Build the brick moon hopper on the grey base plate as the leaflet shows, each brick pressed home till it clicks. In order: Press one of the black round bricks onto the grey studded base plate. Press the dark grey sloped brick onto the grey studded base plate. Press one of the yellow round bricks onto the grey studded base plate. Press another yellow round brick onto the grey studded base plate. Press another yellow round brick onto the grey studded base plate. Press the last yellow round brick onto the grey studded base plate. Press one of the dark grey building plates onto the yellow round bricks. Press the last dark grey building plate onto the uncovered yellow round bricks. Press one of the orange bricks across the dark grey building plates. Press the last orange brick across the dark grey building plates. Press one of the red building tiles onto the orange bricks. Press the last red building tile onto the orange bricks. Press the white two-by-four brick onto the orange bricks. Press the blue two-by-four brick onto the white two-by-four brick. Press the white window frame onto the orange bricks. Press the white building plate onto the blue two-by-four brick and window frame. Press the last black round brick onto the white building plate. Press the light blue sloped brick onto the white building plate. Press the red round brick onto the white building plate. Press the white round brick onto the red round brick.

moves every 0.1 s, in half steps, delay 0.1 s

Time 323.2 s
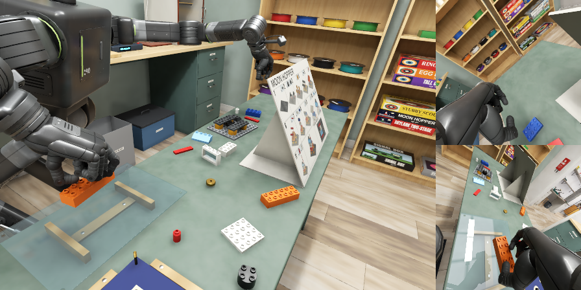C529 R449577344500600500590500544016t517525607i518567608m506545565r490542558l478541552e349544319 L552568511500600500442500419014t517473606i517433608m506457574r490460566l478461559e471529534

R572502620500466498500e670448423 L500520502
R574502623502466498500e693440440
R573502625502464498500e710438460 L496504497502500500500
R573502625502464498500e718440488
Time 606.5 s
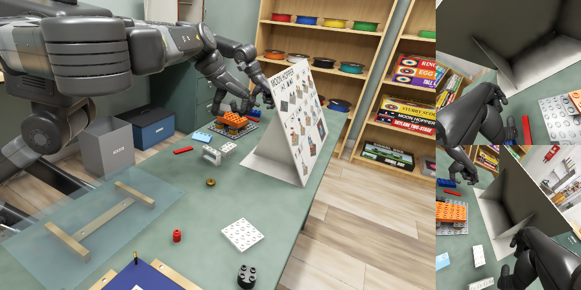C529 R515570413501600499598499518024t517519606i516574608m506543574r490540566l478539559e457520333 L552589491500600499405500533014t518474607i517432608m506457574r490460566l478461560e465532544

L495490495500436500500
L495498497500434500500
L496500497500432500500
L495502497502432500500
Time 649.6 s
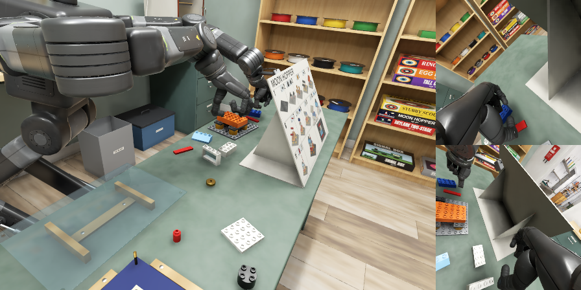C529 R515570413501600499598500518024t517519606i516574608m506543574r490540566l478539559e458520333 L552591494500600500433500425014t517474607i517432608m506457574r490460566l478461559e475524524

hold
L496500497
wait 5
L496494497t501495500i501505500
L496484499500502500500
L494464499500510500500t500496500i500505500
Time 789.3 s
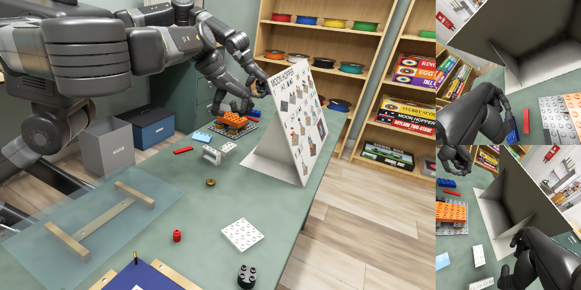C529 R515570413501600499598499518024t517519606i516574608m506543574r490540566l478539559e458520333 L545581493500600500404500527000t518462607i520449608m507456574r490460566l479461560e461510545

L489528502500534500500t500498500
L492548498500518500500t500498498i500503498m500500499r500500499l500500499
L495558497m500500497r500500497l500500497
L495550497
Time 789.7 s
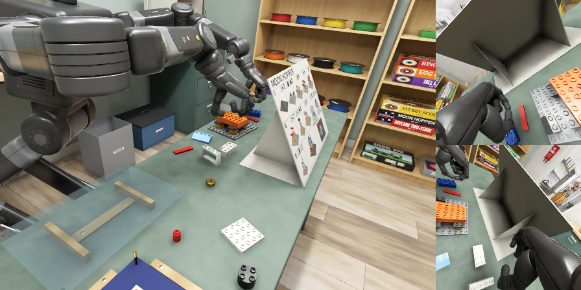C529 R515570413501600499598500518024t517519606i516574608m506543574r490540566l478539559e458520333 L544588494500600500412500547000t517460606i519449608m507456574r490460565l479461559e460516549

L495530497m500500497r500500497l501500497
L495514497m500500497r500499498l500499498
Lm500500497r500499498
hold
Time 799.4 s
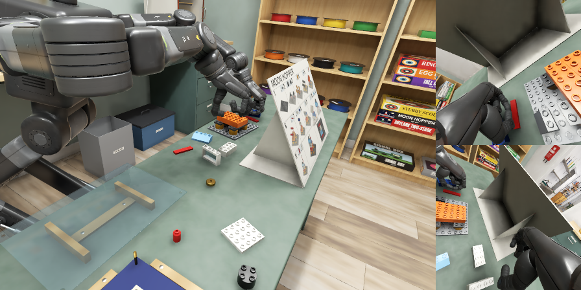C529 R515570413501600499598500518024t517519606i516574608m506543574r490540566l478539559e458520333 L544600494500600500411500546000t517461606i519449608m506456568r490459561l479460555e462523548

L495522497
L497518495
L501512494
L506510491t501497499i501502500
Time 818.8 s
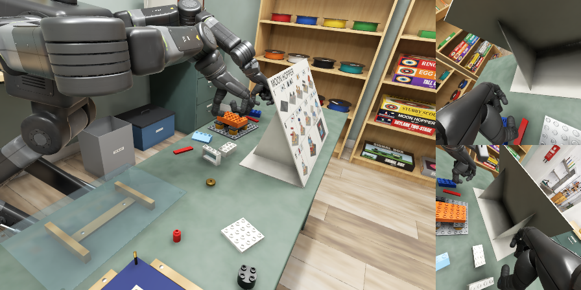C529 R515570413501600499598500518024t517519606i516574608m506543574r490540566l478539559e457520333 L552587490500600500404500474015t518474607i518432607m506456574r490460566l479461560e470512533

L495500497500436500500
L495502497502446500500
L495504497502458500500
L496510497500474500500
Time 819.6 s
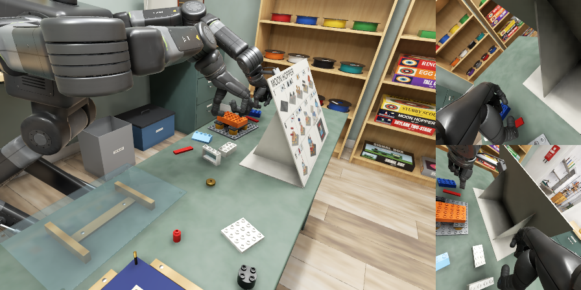C529 R515570413501600499598499518024t517519606i516574608m506543574r490540566l478539559e458520333 L551590490500600500432500427015t518474607i518432607m506456574r490460566l479461560e475514519

L496504497
hold
hold
hold
hold
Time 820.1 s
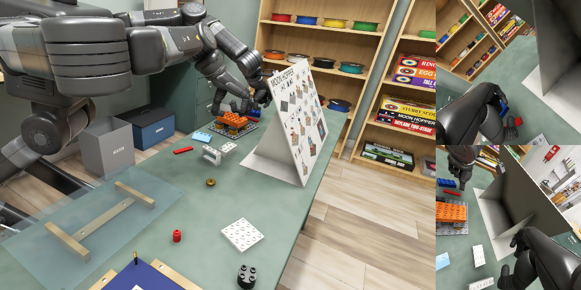C529 R515570413501600499598500518024t517519606i516574608m506543574r490540566l478539559e458520333 L551591490500600500432500427015t518474607i518432607m506456574r490460566l479461560e475515519

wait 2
L496492499t500495499i500505500
L496484499500502500500
L496464499500508500500i500505500e495484507
L492452500500520500500t500498500i501505500
L489452502500536500500i501505500
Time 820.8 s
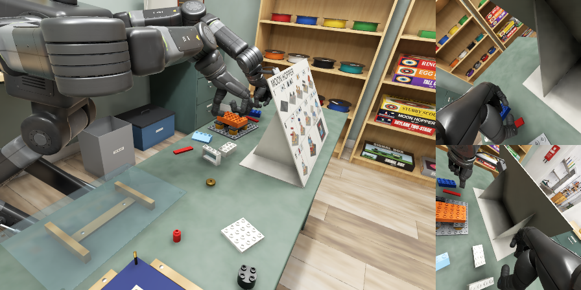C529 R515570413501600499598500518024t517519606i516574608m506543574r490540566l478539559e458520333 L551588490500600500430500428008t518470606i518437608m506456574r490460566l479461560e475513520

L487468504500550500500t500498500i501505500
L485486505500560500500t500497500i500505500
L485496505500566500500t500497500i500505500e472504562
L483500503500568500500t500497500i500505500
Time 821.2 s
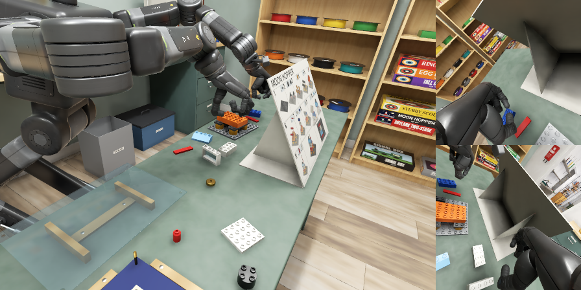C529 R515570413501600499598499518024t517519606i516574608m506543574r490540566l478539559e458520333 L549581491500600500411500454003t518467606i519442608m506456574r490460566l479461560e470508530

L485500503500568498500t500497500i501505500
L483502505500568500500t500497500
L485502505498566500500t500497500
L485500505498564500500t500497500e480526537
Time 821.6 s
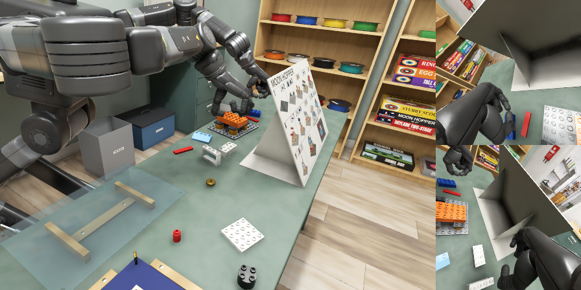C529 R515570413501600499598500518024t517519606i516574608m506543574r490540566l478539559e457520333 L546581492500600501400500500000t518464606i519448608m506456574r490460566l479461560e463510542

L485502505500560500500t500496500e486530528
L487512502500548500500t500495500e495534517
L490530500500534500500t500499499i500502499e500534508
L492550498500518500500t500498498i500503498m500500499r500500499l500499499e508538500
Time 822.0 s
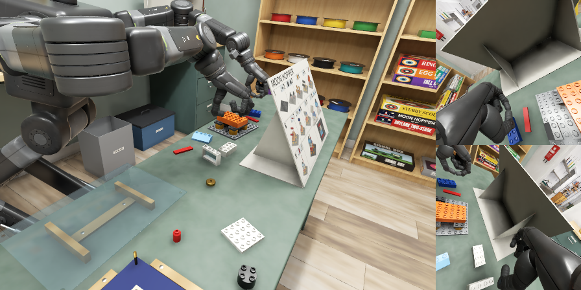C529 R515570413501600499598499518024t517519606i516574608m506543574r490540566l478539559e458520333 L544581494500600500408500539000t518460607i519448608m506456574r490460566l479461560e460514548

L494558499m500500497r500500497l500500498
L493550496m500500497l500500497
L495530497m500500497r500500497l501500497
L495512497m500500497r500499498
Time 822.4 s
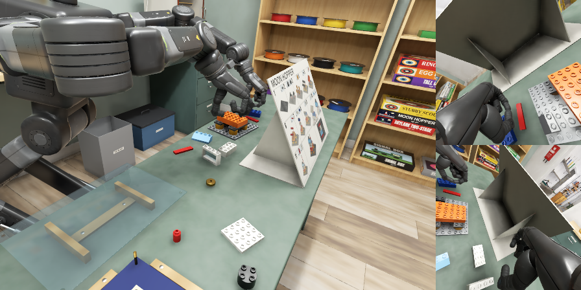C529 R515570413501600499598500518024t517519606i516574608m506543574r490540566l478539559e458520333 L544592494500600499411500546000t517460606i519449608m506456571r490460563l479461558e461519549

Lr500499498l500499499
Ll500499499
L496502497
hold
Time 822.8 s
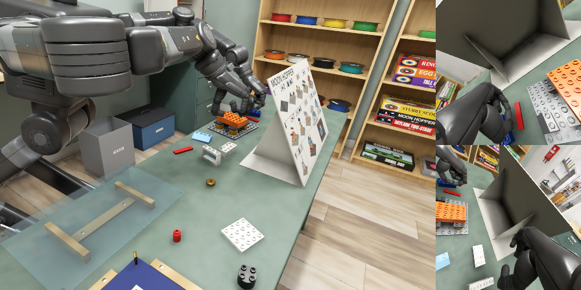C529 R515570413501600499598499518024t517519606i516574608m506543574r490540566l478539559e458520333 L544593494500600500411500546000t517460606i519449608m506456569r490459561l479460555e461519549

hold
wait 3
L495512497
L495526497t500499499
L495540497
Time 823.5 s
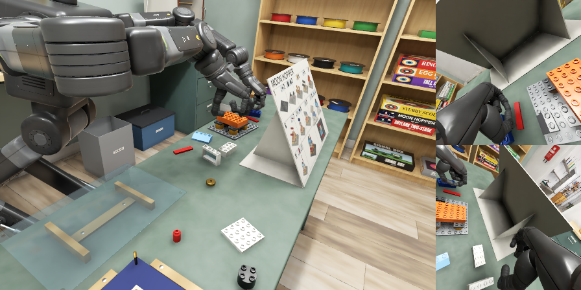C529 R515570413501600499598499518024t517519606i516574608m506543574r490540566l478539559e458520333 L544595494500600500411500546000t517460606i519449608m506456569r490459561l479460555e461520548

L496542497
L495538497
L495530497
L495522497
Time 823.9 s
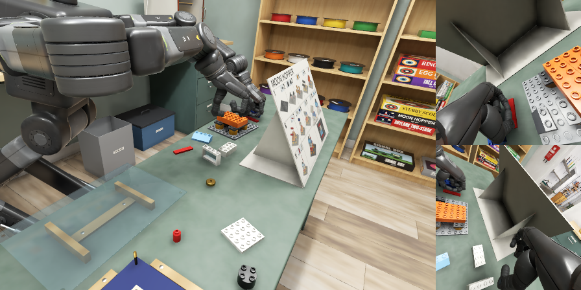C529 R515570413501600499598500518024t517519606i516574608m506543574r490540566l478539559e458520333 L544602494500600499411500546000t517461606i519449608m506456569r490459561l479460555e462524548

L496518497
L501510494e511512486
L508510489502502500500t501497499
L523510484t501496498i501502499m500500498r500499498l500500499
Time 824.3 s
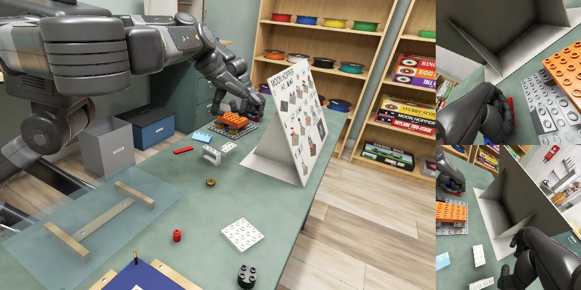C529 R515570413501600499598499518024t517519606i516574608m506543574r490540566l478539559e457520333 L545604494500600499411501546000t517461606i520450606m506456568r490459561l479460555e463525547

L533510480m500500497l500499498
L528508481t500495499r500499498
L517508485m500499498r500499498
L506508491l500500499
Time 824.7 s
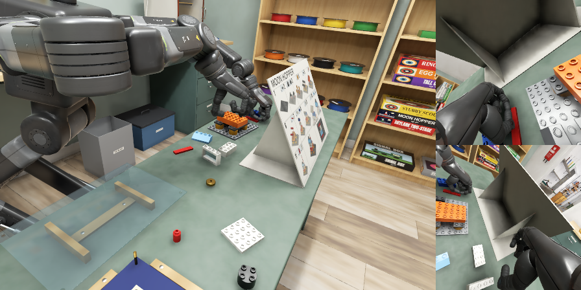C529 R515570413501600499598500518024t517519606i516574608m506543574r490540566l478539559e458520333 L551604490500600500412500547000t517461605i520450606m506456566r490458559l478459553e467527541

L499506496t501496499i500503499
L495496497
L495482497
L495466497t501500500i499499500m500501502r500501502l501500501
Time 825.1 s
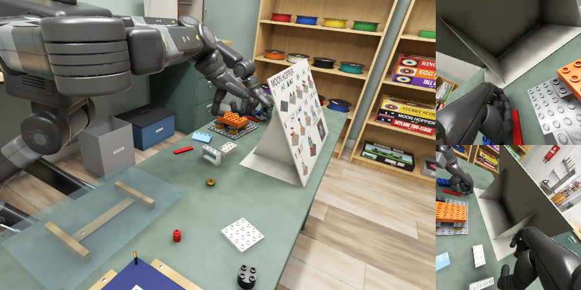C529 R515570413501600499598500518024t517519606i516574608m506543574r490540566l478539559e458520333 L552604490500600500412500547000t517460606i520450607m506455565r490457557l478459552e468528540

L495458497t500507501i498490501m500501505r500502504l501502503
L495470497t500511501i498484501m500500506r500502507l501502506e500494498
Lt500512501i498486501r500501506
Li499492500m500500505r500500504
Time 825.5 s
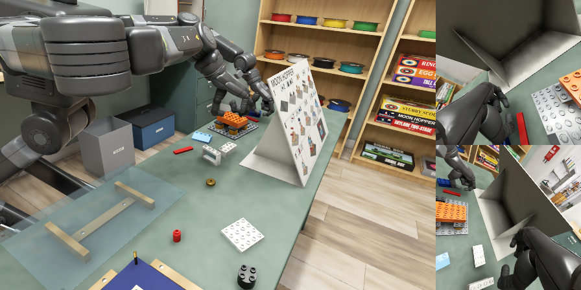C529 R515570413501600499598499518024t517519606i516574608m506543574r490540566l478539559e457520333 L552597490500600500412500547006t517468607i518437608m506456570r490460563l479461557e467524541

Lt500504500r500500502l500500502
hold
L495496497
L495490497500498500500
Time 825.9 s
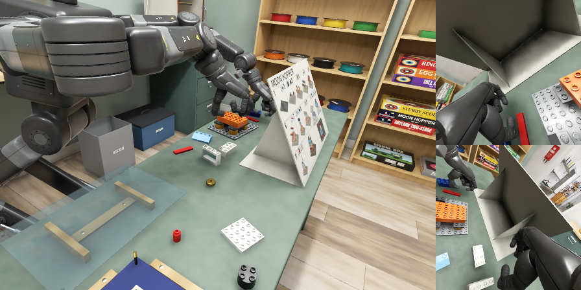C529 R515570413501600499598500518024t517519606i516574608m506543574r490540566l478539559e458520333 L552598490500600500412500547014t518474607i518433608m506456574r490460566l479461560e467524541

L495474497500494500500
L495456497500486500500
L495450497500472500500
L495460497500456500500
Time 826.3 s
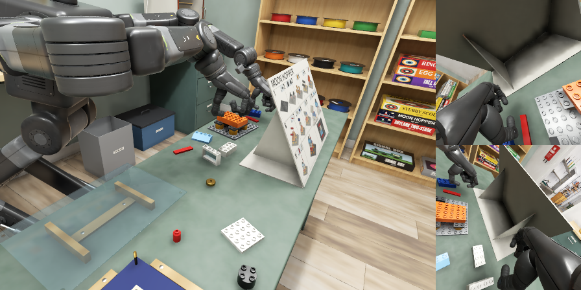C529 R515570413501600499598500518024t517519606i516574608m506543574r490540566l478539559e458520333 L552591490500600500409500541014t518474607i518433608m506456574r490460566l479461560e466521541

L495478497502444500500e509464473
L495490497502436500500e515472464
L495498497500432500500
L495500497500432500500e521512465
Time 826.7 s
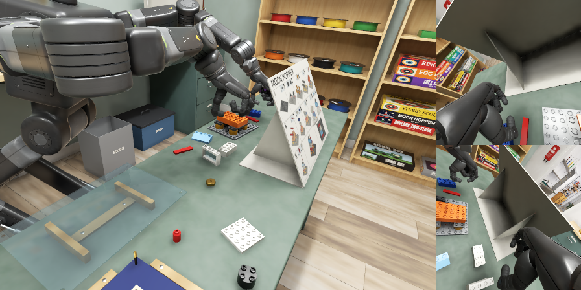C529 R515570413501600499598500518024t517519606i516574608m506543574r490540566l478539559e458520333 L552587490500600500400500503014t517474607i518433608m506456574r490460566l479461560e467512538

L494504499500432500500
L496502497500432500500
L496500497500434500500
L495500497502436500500
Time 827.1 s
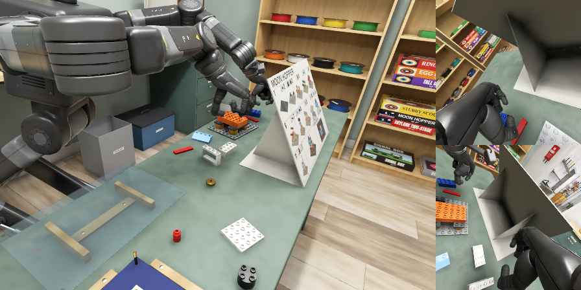C529 R515570413501600499598500518024t517519606i516574608m506543574r490540566l478539559e457520333 L551587490500600500410500457014t517474607i518433608m506456574r490460566l479461560e471512530

L495502497502444500500
L495504497500460500500
L496508497500476500500e512514472
L496516499500488500500
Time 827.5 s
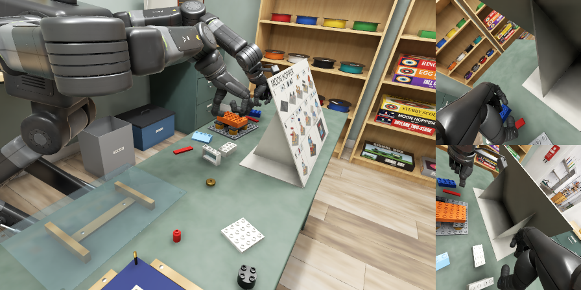C529 R515570413501600499598500518024t517519606i516574608m506543574r490540566l478539559e457520333 L551587490500600500430500429014t517474607i518433608m506456574r490460566l479461560e474514522

L496518497
L496518499
L496510497
L498504500
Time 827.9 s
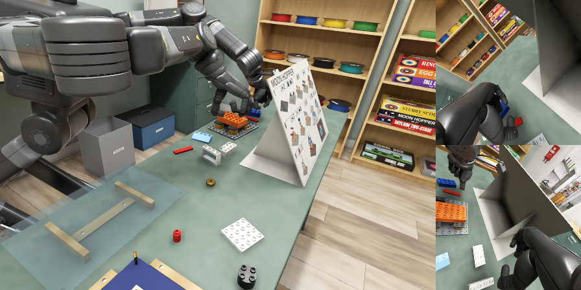C529 R515570413501600499598500518024t517519606i516574608m506543574r490540566l478539559e458520333 L551591490500600500432500427014t517474607i518433608m506456574r490460566l479461560e475515520

hold
hold
L496500497
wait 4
L496494499t500495500i500505500
L496484499500502500500
L494464499500510500500i500505500
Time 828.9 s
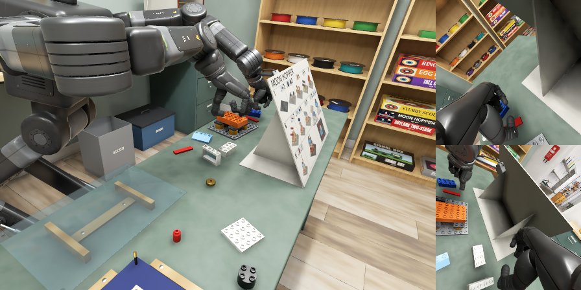C529 R515570413501600499598500518024t517519606i516574608m506543574r490540566l478539559e458520333 L551591490500600500432500427013t517473607i518434608m506456574r490460566l479461560e475515520

L492452500500520500500t500498500i501505500
L489456502500536500500i501505500
L487470504500550500500t500498500i501505500e478484549
L485486503500560500500t500497500i500505500
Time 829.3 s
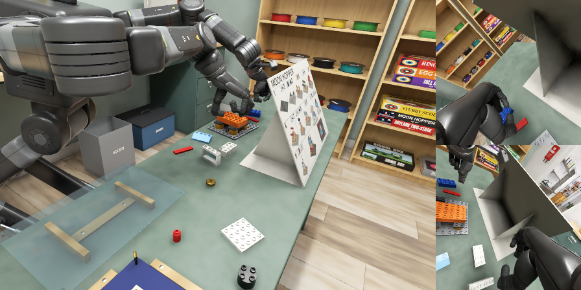C529 R515570413501600499598499518024t517519606i516574608m506543574r490540566l478539559e458520333 L550583490500600500423500437005t517468607i518440608m506456574r490460566l479461560e473511525

L485494505500566500500t500496500i500505500
L483500505500568500500t500496500i500505500
L483502505500568500500i501505499e473516554
L483502505500568500500t500497499e474518548
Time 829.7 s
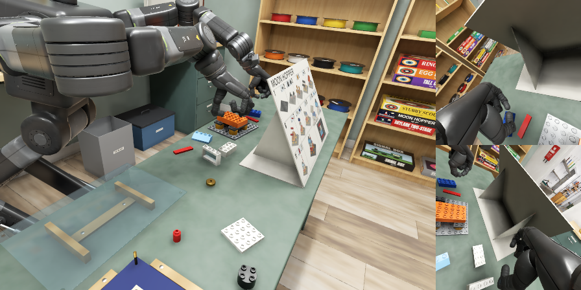C529 R515570413501600499598500518024t517519606i516574608m506543574r490540566l478539559e458520333 L548581492500600500403500476000t518464607i519446608m506456574r490460566l479461560e466509537

L485500505500568498500t500497500e477522542
L483500505500566500500t500496500
L485504503500560500500t500496500
L487512504498546500500t500499499
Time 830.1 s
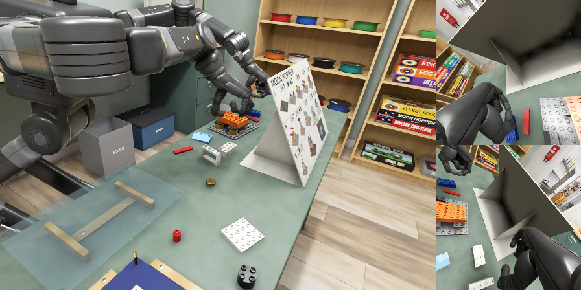C529 R515570413501600499598500518024t517519606i516574608m506543574r490540566l478539559e458520333 L545581493500600500403500523000t517461607i519449608m506456574r490460566l479461560e461512546

L489528502500534500500t500498498i500503499m500500498r500500498l500500498
L492548498500518500500m500500497r500500497
L495558497m500500497l501500497
L495550497500502500500m500500497r500500497l501499498e512526490
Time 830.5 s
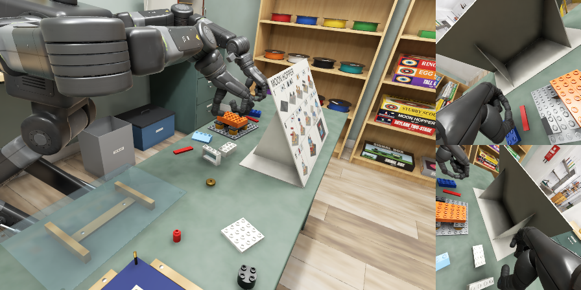C529 R515570413501600499598499518024t517519606i516574608m506543574r490540566l478539559e458520333 L544586494500600500411500546000t517461606i519449608m506456572r490460564l479461558e460517549

L495532497m500500497r500499498l500499498e510520492
L495514497e507514493
Lr500499499l500500499
hold
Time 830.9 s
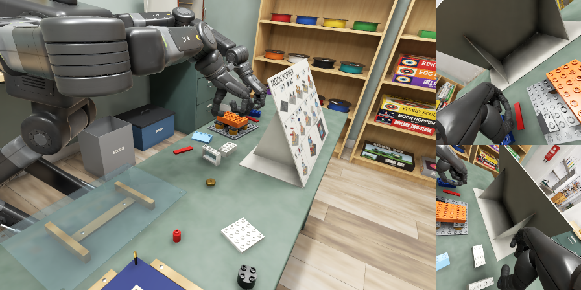C529 R515570413501600499598500518024t517519606i516574608m506543574r490540566l478539559e458520333 L544593494500600500412500547000t517461606i519450608m507456569r490459562l479460556e461520549

hold
hold
L496500497
hold
hold
Li501501499
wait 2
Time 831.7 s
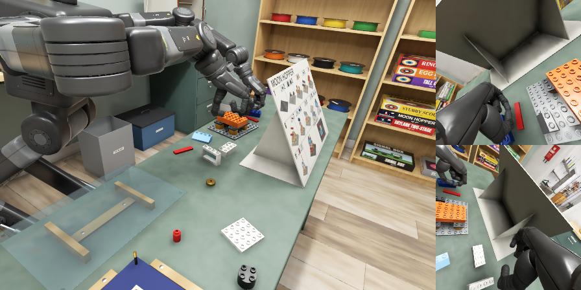C529 R515570413501600499598500518024t517519606i516574608m506543574r490540566l478539559e457520333 L544593494500600500412500547000t517461606i519449608m507456569r490459561l479460555e461520549

L496514497
L496528499
L496540499
L496542497
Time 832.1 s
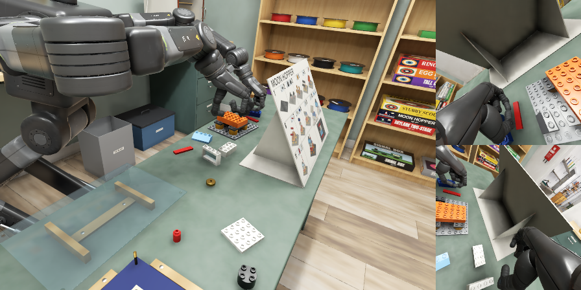C529 R515570413501600499598499518024t517519606i516574608m506543574r490540566l478539559e457520333 L544596494500600500412500547000t517461606i520449608m507456569r490459561l479460555e461521548

L495536497
L493530496
L495522497
L496518497
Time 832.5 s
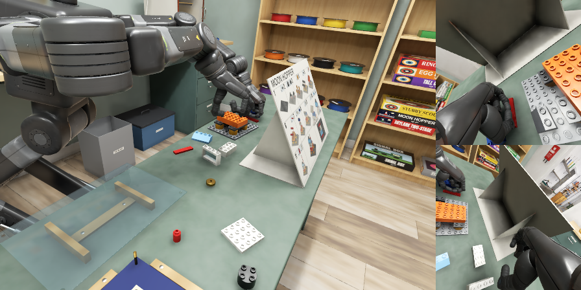C529 R515570413501600499598500518024t517519606i516574608m506543574r490540566l478539559e457520333 L544603494500600500412500547000t517461606i520449608m507456569r490459561l479460555e462525548

L501512494
L508510489t501496498i500502499m500500499r499500499l500499499
L523510484i500503499m500500497r499499498l500499498
L534510480r500499497
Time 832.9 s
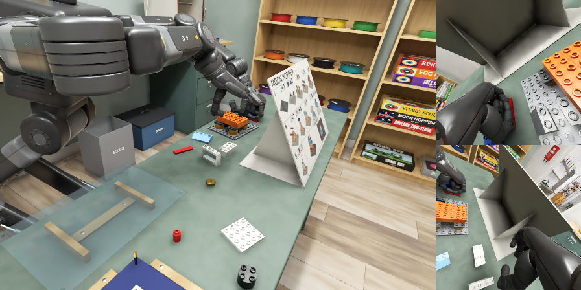C529 R515570413501600499598499518024t517519606i516574608m506543574r490540566l478539559e458520333 L545604493500600499412501547000t517461606i520450606m507456568r490459561l479460555e463526546

L528510481m500500498l500500498
L517510485m500499499e520516469
Lm500499499
L499506496
